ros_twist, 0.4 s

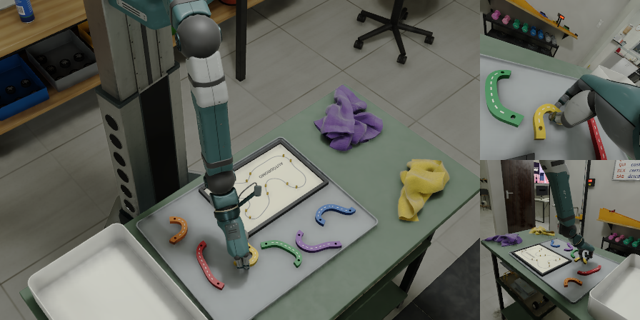R 595 -274 21, 16 12 -98, 72 -69 3, 3, tips 15 33 125, 16 59 126, 7 44 66. Camera 1116 -916 1379, -42 50 -76, 75 66 1

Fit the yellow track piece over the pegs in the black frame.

twist: {linear: {x: 0.012, y: 0.017, z: 0.001}, angular: {x: -0.99, y: 0.44, z: 1.37}}
gripper: {position: 0.000}
thumb: {thumb_x: 0.000, thumb_y: 0.000, thumb_z: 0.000}
index: {index_x: 0.000, index_y: 0.000, index_z: 0.000}
middle: {middle_x: 0.000, middle_y: 0.000, middle_z: 0.000}
